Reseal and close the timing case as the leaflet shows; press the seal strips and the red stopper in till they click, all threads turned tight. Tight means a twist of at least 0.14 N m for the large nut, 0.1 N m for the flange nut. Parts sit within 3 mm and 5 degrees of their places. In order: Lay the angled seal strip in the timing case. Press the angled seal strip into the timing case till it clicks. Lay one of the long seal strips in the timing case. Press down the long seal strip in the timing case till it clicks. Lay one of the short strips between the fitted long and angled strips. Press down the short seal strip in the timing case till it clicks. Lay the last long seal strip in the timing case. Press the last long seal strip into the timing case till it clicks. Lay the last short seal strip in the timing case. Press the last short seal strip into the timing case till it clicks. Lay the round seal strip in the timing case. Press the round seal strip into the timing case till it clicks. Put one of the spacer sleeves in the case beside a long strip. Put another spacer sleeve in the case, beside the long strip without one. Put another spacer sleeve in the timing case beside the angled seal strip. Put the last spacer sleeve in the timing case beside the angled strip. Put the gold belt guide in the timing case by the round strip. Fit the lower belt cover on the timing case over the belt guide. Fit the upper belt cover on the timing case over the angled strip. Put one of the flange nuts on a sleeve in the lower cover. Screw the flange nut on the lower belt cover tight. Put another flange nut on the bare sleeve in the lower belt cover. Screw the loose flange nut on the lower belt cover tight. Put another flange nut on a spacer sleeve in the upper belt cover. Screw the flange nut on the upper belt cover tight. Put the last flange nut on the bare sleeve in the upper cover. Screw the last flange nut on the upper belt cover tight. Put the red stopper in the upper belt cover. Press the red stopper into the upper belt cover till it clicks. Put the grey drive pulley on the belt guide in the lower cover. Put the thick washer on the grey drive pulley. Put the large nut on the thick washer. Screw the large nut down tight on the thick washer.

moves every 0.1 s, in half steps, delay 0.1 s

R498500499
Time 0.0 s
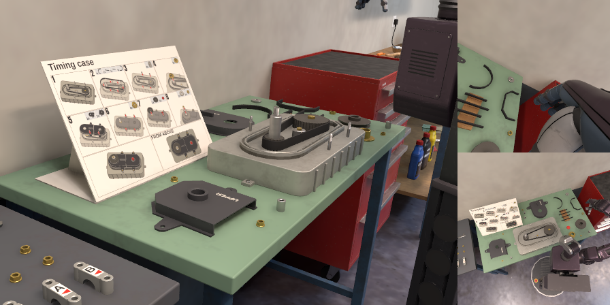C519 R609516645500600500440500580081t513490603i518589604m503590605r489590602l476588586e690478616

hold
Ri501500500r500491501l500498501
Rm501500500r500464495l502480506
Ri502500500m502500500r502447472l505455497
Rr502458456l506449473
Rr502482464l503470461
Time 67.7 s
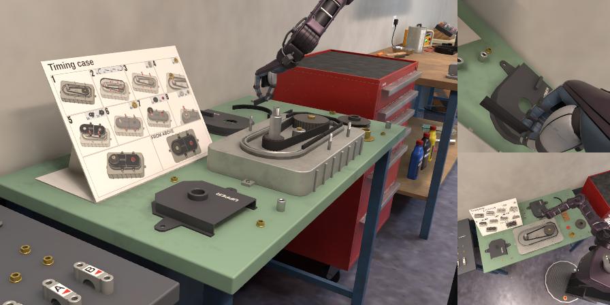C519 R532581608499600501415498552002t513532604i520545605m506547605r492535550l482534545e594495632

R479488378e456514422
R484492375502500501500e461512418
R492506379e466522412
R496520382e473530407
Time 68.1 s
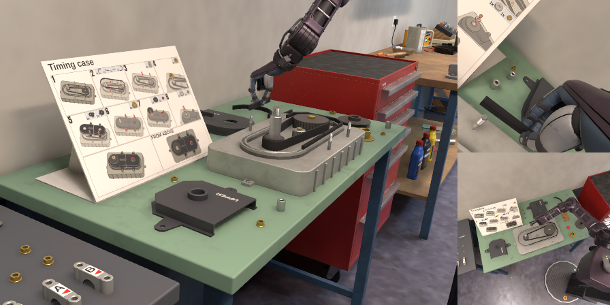C519 R528579586498600502415497552002t513532604i520545605m506547605r492535550l482534545e586497618

R503538403e485536418
R504546436m500499500
R504540470500500503500
R503522490
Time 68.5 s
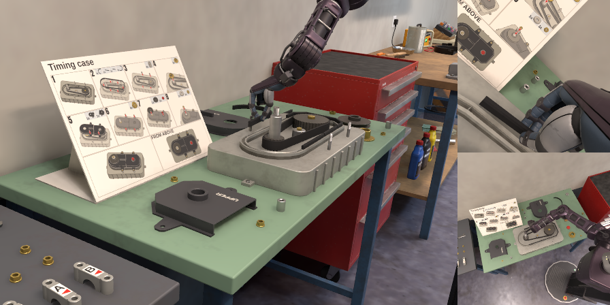C519 R527586569498600502415497553002t513532604i520545605m506547605r492535550l482534545e582503602

hold
hold
hold
R501502498501508496500
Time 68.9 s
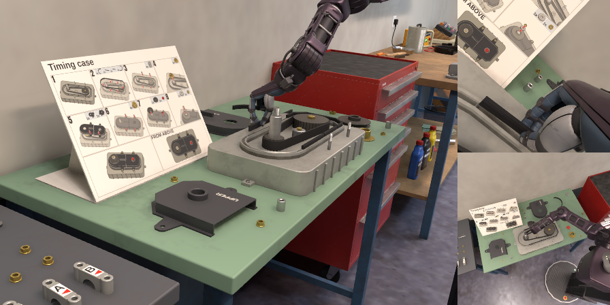C519 R528588569497600502415496552002t513532604i520545605m506547606r492535550l482534545e583506600

R501506498502516491500
R503512497502514491500
R503516497501508496500
R503512500
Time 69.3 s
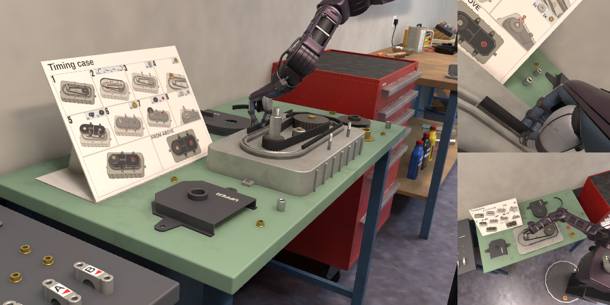C519 R528590569502600503419500558002t513532604i520545605m506547606r492535550l482534545e583507597

hold
Ri500498499m499498499
hold
hold
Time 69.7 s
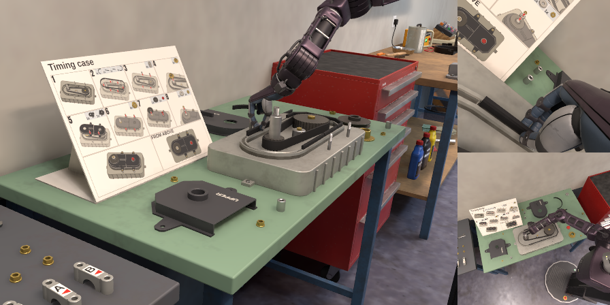C519 R528591569502600503419500559002t513532604i520545605m505547605r492535550l482534545e583508596

hold
hold
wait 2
R503500497t500503499i499499500m500499500
Rt500499500i500499500m500499500
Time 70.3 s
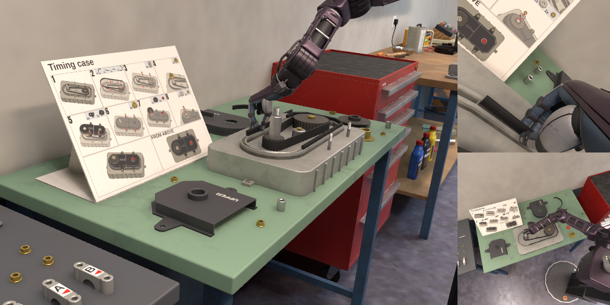C519 R528591569502600503419500559002t513532604i520546605m505547605r492535550l482534545e583508596

Rt500498500i500502500m500502500
Rt500496500i500504500m500505500
R503498500t500496500i500505500
R503494500m500504500
